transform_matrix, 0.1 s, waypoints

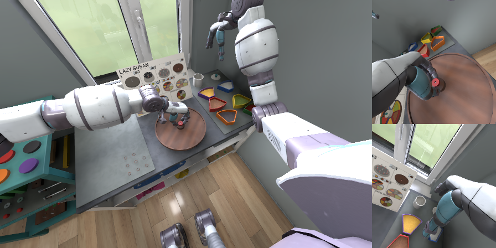R 808 -437 323, -1 0 -100, 100 0 -1, 119, tips 21 -14 152, 30 130 154, 6 130 155. L 587 -140 91, -1 1 -100, -19 98 1, 28, tips 22 -34 153, 33 -82 155, 9 -83 154. Base. Head -22 56. Camera 202 -26 673, 51 -20 -83, -37 -93 0
right matrix: -0.001 1.000 -0.006 0.808 1.000 0.001 -0.003 -0.437 -0.003 -0.006 -1.000 0.323; gripper: 0.119; thumb: 0.021 -0.014 0.152; index: 0.030 0.130 0.154; middle: 0.006 0.130 0.155
left matrix: -0.982 -0.187 -0.008 0.587 -0.187 0.982 0.006 -0.140 0.006 0.008 -1.000 0.091; gripper: 0.028; thumb: 0.022 -0.034 0.153; index: 0.033 -0.082 0.155; middle: 0.009 -0.083 0.154
base: 0.000 0.000 0.000
head: -0.376 0.986

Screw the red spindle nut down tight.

right matrix: 0.001 1.000 -0.001 0.808 1.000 -0.001 0.000 -0.437 0.000 -0.001 -1.000 0.323
left matrix: -0.897 -0.443 -0.001 0.586 -0.443 0.897 0.003 -0.141 -0.001 0.003 -1.000 0.091; thumb: 0.022 -0.033 0.153; index: 0.035 -0.083 0.155
head: -0.373 0.986
